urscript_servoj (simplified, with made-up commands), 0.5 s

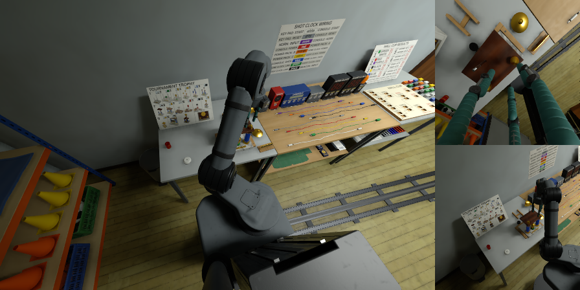R joints -36 77 34 84 -20 72 125, 502 -178 1013, 1 -1 -100, -10 -99 1, 62. Torso joints 791. Base. Head -17 56. Camera 8 148 1613, 53 -16 -83, -29 -96 0
servoj([-0.6368, 1.3467, 0.5913, 1.4721, -0.3462, 1.2498, 2.1882])
rq_move(132)
set_torso([0.791])
set_base([0.000, 0.000, 0.0000])
set_head([-0.2960, 0.9807])

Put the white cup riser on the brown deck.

servoj([-0.9155, 1.3895, 0.5273, 1.6716, -0.2969, 1.0975, 1.6799])
rq_move(113)
set_torso([0.792])
set_base([0.000, 0.000, -0.0002])
